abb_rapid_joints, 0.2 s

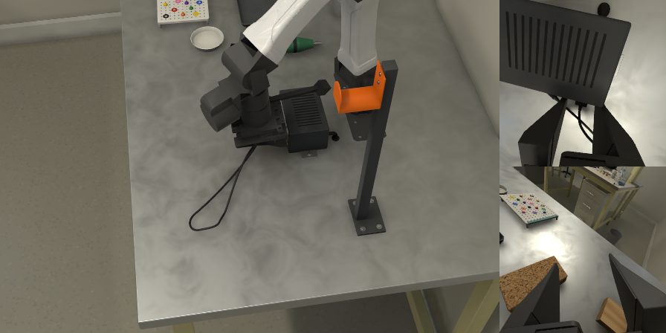R joints -62 -2 143 48 21 48, 289 -370 119, 80 48 -35, 60 -63 50, 75. L joints -25 6 120 63 84 -25, 242 387 36, -10 -15 -98, -1 99 -15, 40. Camera 419 1267 1118, -7 -60 -80, -99 15 -2
T_ROB_R: MoveAbsJ [-62.4,-1.5,142.5,48.2,20.7,48.1], vmax, fine, tool0;
T_ROB_R: g_MoveTo 75.0;
T_ROB_L: MoveAbsJ [-24.9,5.9,120.2,63.1,84.5,-25.1], vmax, fine, tool0;
T_ROB_L: g_MoveTo 39.8;

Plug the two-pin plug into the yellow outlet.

T_ROB_L: MoveAbsJ [-24.9,5.8,117.0,66.5,84.7,-25.0], vmax, fine, tool0;
T_ROB_L: g_MoveTo 46.4;
